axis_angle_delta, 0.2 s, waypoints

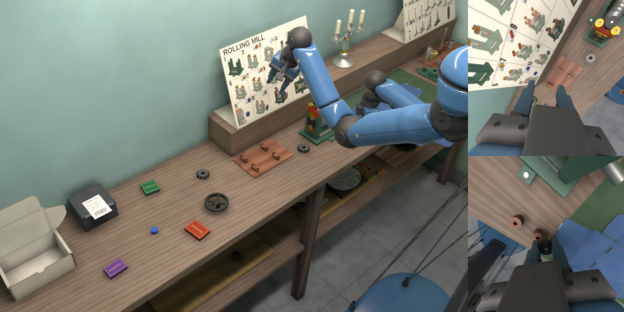R 529 -163 52, 0 0 -100, 75 -67 0, 25. L 696 176 317, 39 -2 -92, -88 -30 -36, 44. Base. Camera -272 1177 1224, 57 -48 -67, -64 -77 1

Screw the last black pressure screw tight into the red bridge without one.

right position: 0.0 0.0 0.8; rotation: 0.10 -0.99 -0.06 0.1; gripper: 0.0
left position: 0.0 0.0 0.0
base: 0.0 0.0 0.0
